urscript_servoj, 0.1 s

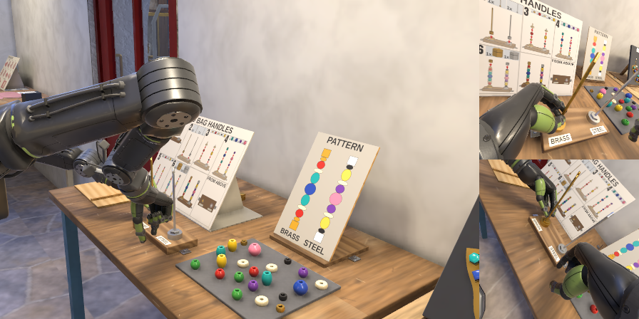R joints -63 136 38 134 34 -45 92, 392 -145 76, -1 0 -100, 92 40 -1, 16, tips 15 25 124, 15 68 126, 6 43 74, -10 41 66, -22 39 59. L joints 56 44 -81 102 44 -18 87, 507 16 71, -5 -81 -58, -100 8 -3, 0, tips 13 -38 124, 24 -53 126, 6 -51 125, -10 -43 56, -22 -42 51. Torso joints 378. Base. Camera -145 -1018 547, 66 70 -27, 73 -69 2
servoj([-1.1049, 2.3708, 0.6691, 2.3425, 0.5946, -0.7853, 1.6140]) # right
rq_move(212) # right
set_thumb([0.015, 0.025, 0.124]) # right
set_index([0.015, 0.068, 0.126]) # right
set_middle([0.006, 0.043, 0.074]) # right
set_ring([-0.010, 0.041, 0.066]) # right
set_little([-0.022, 0.039, 0.059]) # right
servoj([0.9857, 0.7699, -1.4105, 1.7776, 0.7699, -0.3192, 1.5192]) # left
rq_move(255) # left
set_thumb([0.013, -0.038, 0.124]) # left
set_index([0.024, -0.053, 0.126]) # left
set_middle([0.006, -0.051, 0.125]) # left
set_ring([-0.010, -0.043, 0.056]) # left
set_little([-0.022, -0.042, 0.051]) # left
set_torso([0.378])
set_base([0.000, 0.000, 0.0000])

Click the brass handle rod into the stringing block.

servoj([-1.1062, 2.3704, 0.6693, 2.3428, 0.5930, -0.7860, 1.6147]) # right
set_index([0.014, 0.069, 0.126]) # right
set_middle([0.006, 0.043, 0.073]) # right
set_little([-0.021, 0.039, 0.060]) # right
servoj([0.9895, 0.7732, -1.4116, 1.7806, 0.7738, -0.3176, 1.5189]) # left
set_thumb([0.013, -0.042, 0.123]) # left
set_index([0.023, -0.052, 0.125]) # left
set_middle([0.006, -0.050, 0.124]) # left
set_ring([-0.010, -0.042, 0.056]) # left
set_little([-0.021, -0.042, 0.051]) # left
set_base([0.000, 0.000, -0.0002])
